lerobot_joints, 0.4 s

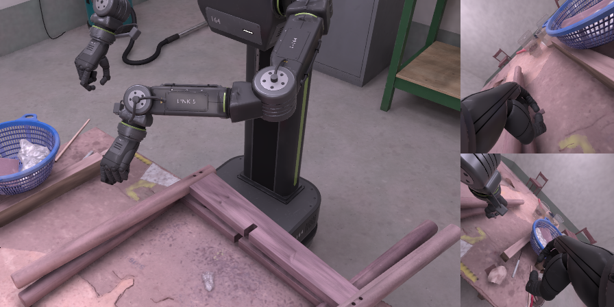R joints 121 40 -127 122 -119 56 -92, 505 -127 194, 0 0 -100, 100 9 0, 9, tips 15 24 90, 15 55 91, 5 36 62, -8 34 56, -18 33 50. L joints 70 23 -83 82 37 -72 70, 624 70 74, 0 1 -100, -100 -9 0, 0, tips 15 -31 90, 16 -46 92, 5 -37 53, -9 -36 47, -18 -35 43. Torso joints 635. Camera 1104 818 836, -60 -50 -62, -65 76 0
{"right_j1.pos": 121.1, "right_j2.pos": 40.4, "right_j3.pos": -127.1, "right_j4.pos": 122.1, "right_j5.pos": -119.3, "right_j6.pos": 56.0, "right_j7.pos": -92.3, "right_grip.pos": 11, "right_thumb_x.pos": 14.7, "right_thumb_y.pos": 23.9, "right_thumb_z.pos": 90.5, "right_index_x.pos": 14.6, "right_index_y.pos": 54.5, "right_index_z.pos": 91.1, "right_middle_x.pos": 5.3, "right_middle_y.pos": 36.4, "right_middle_z.pos": 62.3, "right_ring_x.pos": -8.4, "right_ring_y.pos": 33.7, "right_ring_z.pos": 55.7, "right_little_x.pos": -18.1, "right_little_y.pos": 32.9, "right_little_z.pos": 50.4, "left_j1.pos": 70.0, "left_j2.pos": 23.5, "left_j3.pos": -82.9, "left_j4.pos": 82.3, "left_j5.pos": 37.1, "left_j6.pos": -71.5, "left_j7.pos": 69.9, "left_grip.pos": 0, "left_thumb_x.pos": 14.8, "left_thumb_y.pos": -31.2, "left_thumb_z.pos": 90.0, "left_index_x.pos": 15.5, "left_index_y.pos": -46.1, "left_index_z.pos": 91.5, "left_middle_x.pos": 5.3, "left_middle_y.pos": -37.3, "left_middle_z.pos": 53.1, "left_ring_x.pos": -8.8, "left_ring_y.pos": -35.8, "left_ring_z.pos": 46.9, "left_little_x.pos": -18.3, "left_little_y.pos": -34.8, "left_little_z.pos": 42.9, "t1.pos": 635.3}

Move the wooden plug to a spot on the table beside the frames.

{"right_j1.pos": 121.0, "right_j2.pos": 40.5, "right_j3.pos": -127.2, "right_j4.pos": 122.1, "right_j5.pos": -119.4, "right_j6.pos": 56.0, "right_j7.pos": -92.2, "right_grip.pos": 11, "right_thumb_x.pos": 14.7, "right_thumb_y.pos": 24.3, "right_thumb_z.pos": 90.0, "right_index_x.pos": 14.2, "right_index_y.pos": 54.6, "right_index_z.pos": 91.1, "right_middle_x.pos": 4.7, "right_middle_y.pos": 36.4, "right_middle_z.pos": 62.0, "right_ring_x.pos": -8.4, "right_ring_y.pos": 33.7, "right_ring_z.pos": 55.8, "right_little_x.pos": -17.9, "right_little_y.pos": 33.0, "right_little_z.pos": 50.4, "left_j1.pos": 64.0, "left_j2.pos": 20.0, "left_j3.pos": -85.5, "left_j4.pos": 74.5, "left_j5.pos": 31.6, "left_j6.pos": -64.2, "left_j7.pos": 72.2, "left_grip.pos": 0, "left_thumb_x.pos": 15.6, "left_thumb_y.pos": -37.4, "left_thumb_z.pos": 86.9, "left_index_x.pos": 16.7, "left_index_y.pos": -40.0, "left_index_z.pos": 87.6, "left_middle_x.pos": 5.3, "left_middle_y.pos": -36.9, "left_middle_z.pos": 53.4, "left_ring_x.pos": -8.5, "left_ring_y.pos": -35.6, "left_ring_z.pos": 47.0, "left_little_x.pos": -18.0, "left_little_y.pos": -34.8, "left_little_z.pos": 42.9, "t1.pos": 635.8}
